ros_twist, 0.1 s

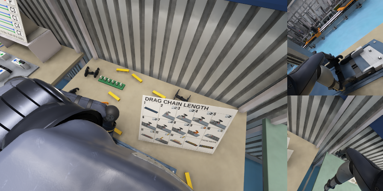R 440 -440 423, 0 0 -100, 100 0 0, 96, tips 15 -12 123, 21 106 124, 4 106 125, -13 107 122, -28 104 102. L 84 264 69, -7 -2 -100, 99 15 -7, 86, tips 15 3 125, 24 -99 126, 7 -98 126, -10 -42 56, -22 -42 51. Base. Camera 107 37 758, 43 28 -86, 55 -84 0

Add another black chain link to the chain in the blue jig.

right_twist: {linear: {x: 0.000, y: 0.000, z: 0.000}, angular: {x: 0.00, y: 0.00, z: 0.00}}
right_gripper: {position: 0.096}
right_thumb: {thumb_x: 0.000, thumb_y: 0.000, thumb_z: 0.000}
right_index: {index_x: 0.000, index_y: 0.000, index_z: 0.000}
right_middle: {middle_x: 0.000, middle_y: 0.000, middle_z: 0.000}
right_ring: {ring_x: 0.000, ring_y: 0.000, ring_z: 0.000}
right_little: {little_x: 0.000, little_y: 0.000, little_z: 0.000}
left_twist: {linear: {x: -0.003, y: -0.002, z: -0.034}, angular: {x: 0.00, y: -0.16, z: 0.00}}
left_gripper: {position: 0.072}
left_thumb: {thumb_x: 0.000, thumb_y: 0.000, thumb_z: 0.000}
left_index: {index_x: 0.000, index_y: 0.000, index_z: 0.000}
left_middle: {middle_x: 0.000, middle_y: 0.000, middle_z: 0.000}
left_ring: {ring_x: 0.000, ring_y: 0.000, ring_z: 0.000}
left_little: {little_x: 0.000, little_y: 0.000, little_z: 0.000}
cmd_vel: {linear: {x: 0.000, y: 0.000}, angular: {z: 0.00}}
